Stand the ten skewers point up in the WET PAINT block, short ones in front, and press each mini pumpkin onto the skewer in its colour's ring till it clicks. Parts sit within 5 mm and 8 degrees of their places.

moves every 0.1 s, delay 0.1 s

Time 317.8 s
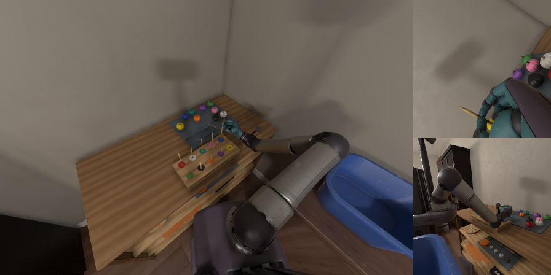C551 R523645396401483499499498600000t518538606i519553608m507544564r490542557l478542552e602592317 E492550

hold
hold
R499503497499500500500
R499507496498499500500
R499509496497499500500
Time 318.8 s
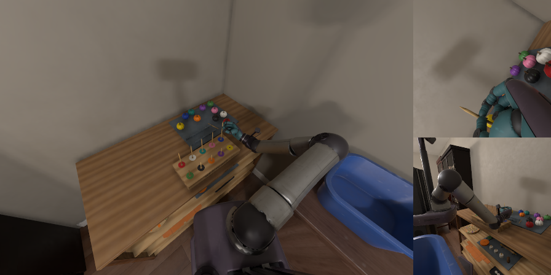C551 R523648395401483499498501600000t518538606i519553608m507544564r490542557l478542552e602594318 E492550

R499500499
R499500500
hold
R499500500
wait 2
R499502499
R499504499
R499505499
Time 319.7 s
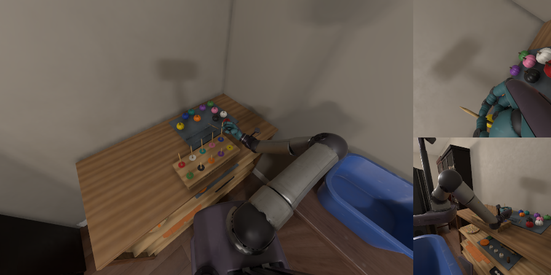C551 R523649395401483499498501600000t518538606i519553608m507544564r490542557l478542552e602594318 E492550

hold
hold
hold
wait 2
R500496499
R500491499
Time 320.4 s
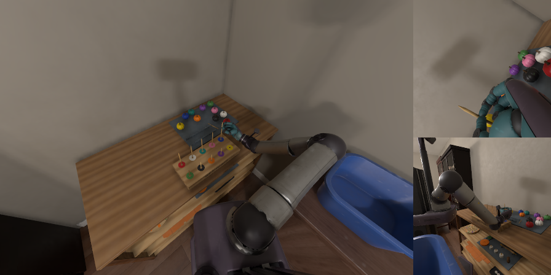C551 R523650395401483499498501600000t518538606i519553608m507544564r490542557l478542552e602595318 E492550

R500487499
R500486499
R500490499
hold
hold
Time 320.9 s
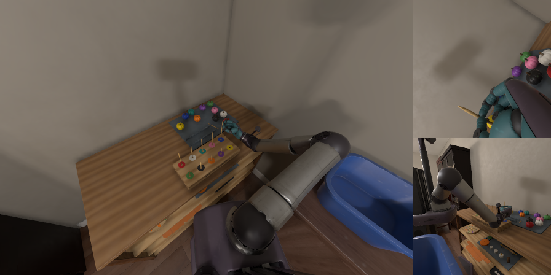C551 R523646395401483499498501600000t518538606i519553608m507544564r490542557l478542552e602591317 E492550

hold
hold
R500503499
R501507498
R501509498
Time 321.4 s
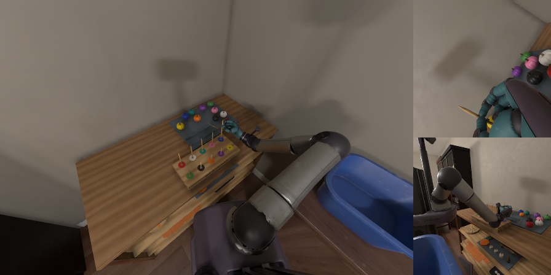C551 R523646395401483499498501600000t518538606i519553608m507544564r490542557l478542552e602592318 E492550

R501508499
R500505499
hold
hold
hold
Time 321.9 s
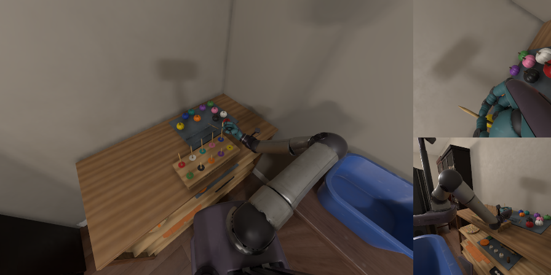C551 R523649395401483499498501600000t518538606i519553608m507544564r490542557l478542552e602594318 E492550

R499502500
R498505501
R498505500
R499503499
hold
hold
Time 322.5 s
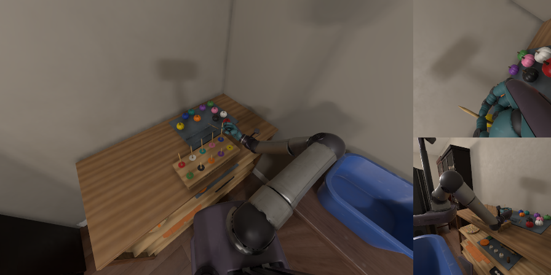C551 R523650395401483499498501600000t518538606i519553608m507544564r490542557l478542552e602595319 E492550

hold
R500505499
R501510498e503511500
R501515498
R500516499
R500516499
R499515499
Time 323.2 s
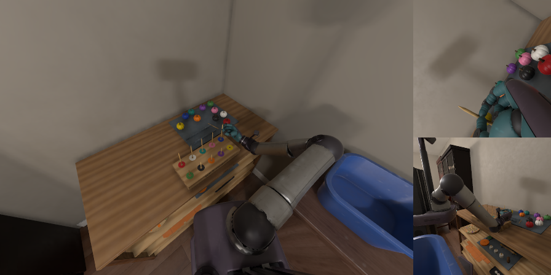C551 R523654395401483499498501600000t518538606i519553608m507544564r490542557l478542552e602599320 E492550

R499511499
hold
hold
R500500499
hold
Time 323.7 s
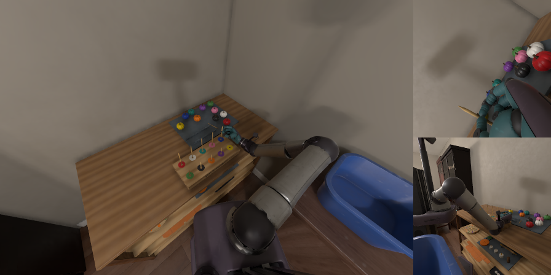C551 R523658395401483499498501600000t518538606i519553608m507544564r490542557l478542552e602602320 E492550

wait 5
Rt500502499i500497498
Rt501500500i500499500
Rt500498500i500502500
Rt500495500i500505500
Rt500491501i499511500m500500503r500500502l500500502
R500499499t500495500i499508499m500499506r500500503l500498504
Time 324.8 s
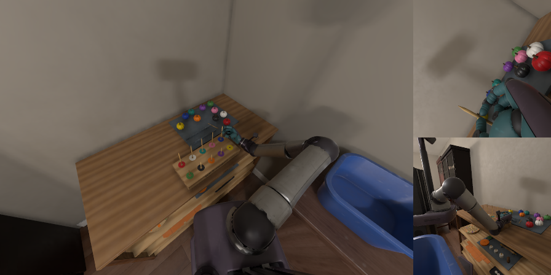C551 R523658395401483499498501600003t518533607i519558608m507544565r490542558l478542552e602602320 E492550

Rm500500506r500500504l500499503
Rm500500506r500498506l501498504
Rr500498504
Rm499500503r500498503l501499503
Rr500500502
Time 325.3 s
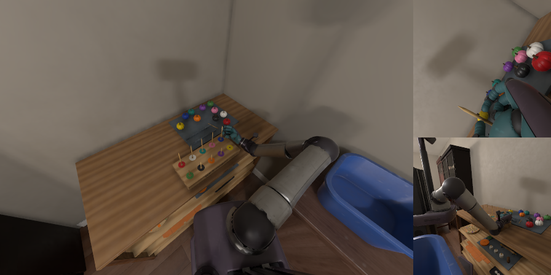C551 R523658395401483499498501600007t518531606i518563607m506544574r490540565l479539559e602601320 E492550

Rl500500502
Rm500500501
hold
R501499500500501500500
R505494505502503499500
R511488511503506498500t500503500i500496500
R516480521505511495500t500502499i500498499m500500499r500500499l501500499
R520474530507515493500t500503500i500497500m500499500r500499500l501500500
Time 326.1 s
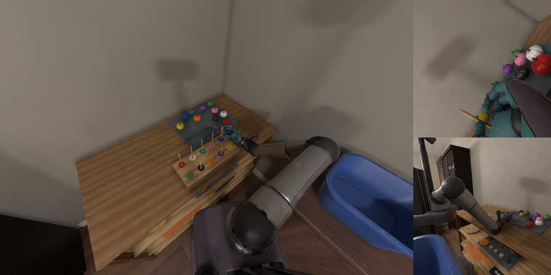C551 R525656398401484502502499600005t518533606i518561608m506544574r490540566l478539560e603600319 E492550

R522470539509521490500t500501499m500500499r500500499l500500499e505487489
R522469546510524488500t500501501i500499501m500500501r500500501l500500501
R522470549509527485500t500501499i500498499m500501500r500500499l500500499
R522473549508528484500t500499500i500499500m500500501r500500501l501500500
R522477547506528482500t500501499i500498499m500500499r500500499
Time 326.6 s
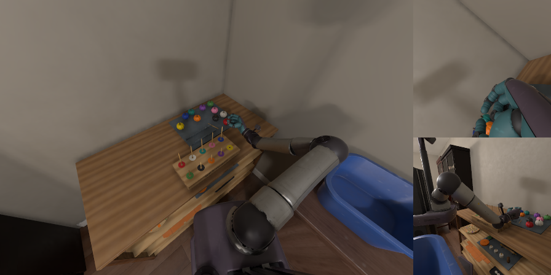C551 R534646416405497530530485594001t518535606i518559607m506544574r490540566l479539559e603595316 E492550

R521481545504528481500t500499501i500501501m500500501r500500501l500500501
R521485543502528480500t500500501
R520489540500527479500m500500501
R520492537497527478500
R519496533495526477500i500499500
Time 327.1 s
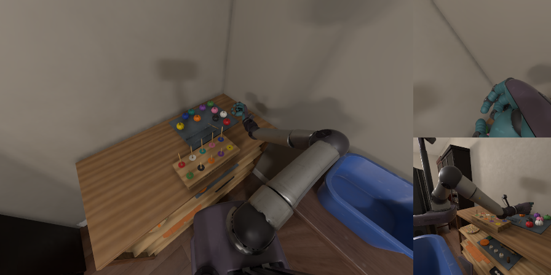C551 R543640435424518562556469577002t518534607i518560608m506543575r490540566l478539560e597586320 E492550

R518499530493525477500
R517502526491525477500
R515506521488524477500
R512509516485523478500
R509513511482521478500
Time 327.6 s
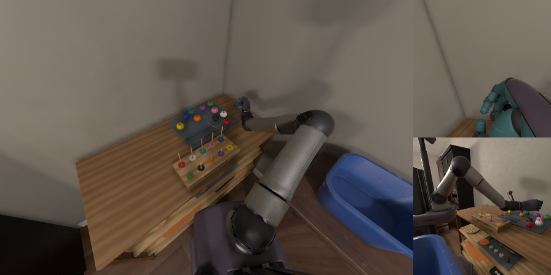C551 R552642447457545579567457561002t518534607i518559608m506543574r490540566l478539560e578573329 E492550

R504517506479519480500
R498522500476516481500
R490526495473514483500
R481531490471511485500e442491512
R471534485469507488500e449497511
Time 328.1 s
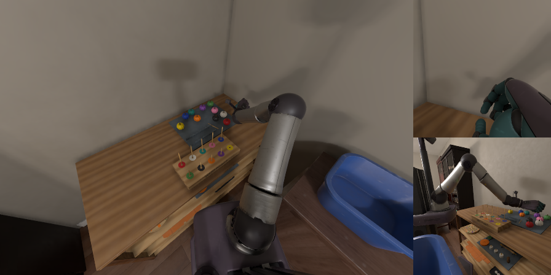C551 R554651448490574567569457558002t518534607i518559608m506543574r490540566l478539560e555566335 E492550

R461539481468503492500e460503511
R454540478469500495500e470508511
R447541477471496498500
R444541477473494501500
R444539478476492503500
